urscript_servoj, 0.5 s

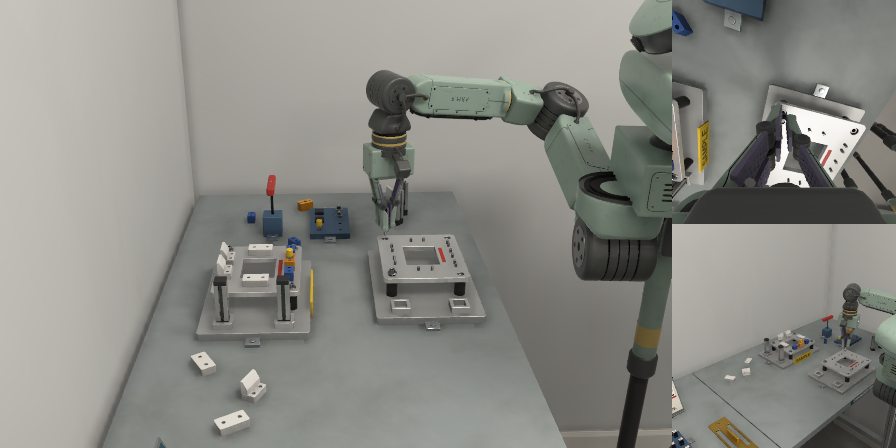R joints 86 109 -71 112 -65 99 -82, 601 -178 94, 1 0 -100, -92 -39 -1, 4. Torso joints 569. Base. Camera 537 1150 669, 11 -91 -40, -99 -12 -1
servoj([1.5074, 1.9046, -1.2367, 1.9609, -1.1366, 1.7266, -1.4244])
rq_move(246)
set_torso([0.569])
set_base([0.000, 0.000, 0.0000])

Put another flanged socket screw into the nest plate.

servoj([1.5039, 1.8944, -1.2503, 1.9649, -1.1451, 1.7186, -1.4231])
rq_move(251)
